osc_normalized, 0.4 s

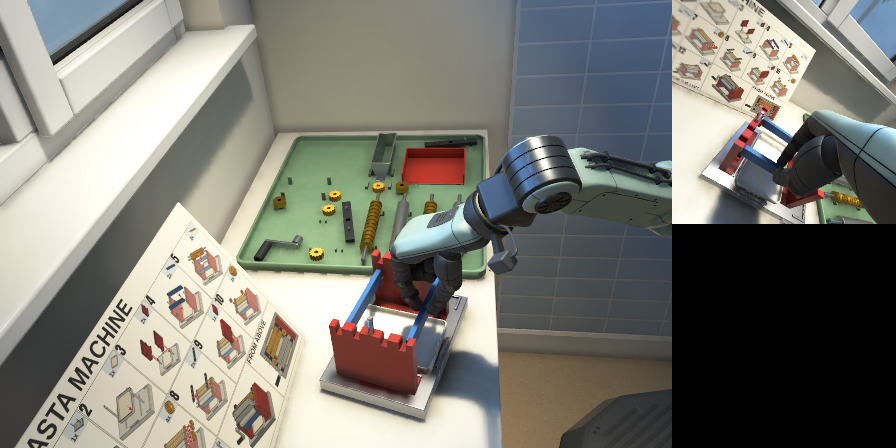R 265 515 121, 4 3 -100, 88 47 5, 0, tips 19 45 148, 22 67 150, 9 54 76, -14 52 68. Base. Camera -211 913 720, 70 -40 -59, -56 -82 -11

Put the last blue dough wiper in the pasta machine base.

[0.000, 0.000, -0.024, -0.008, 0.002, 0.000, 1.00, 0.000, 0.000, 0.000, 0.000, 0.000, 0.000, 0.000, 0.000, 0.000, 0.000, 0.000, 0.000, 0.000, 0.000, 0.000]
